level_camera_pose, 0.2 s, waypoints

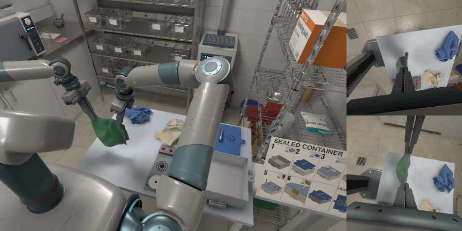R -240 643 656, -28 96 8, 25 0 97, 4. L -373 644 688, 28 96 -8, 26 1 97, 4. Base. Camera 912, 1 68 74, 100 -2 0
R440661414472596508525500597004 L407661422528596492526501597004 B500500500

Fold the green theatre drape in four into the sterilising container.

R449660410472596508525500597004 L416661418
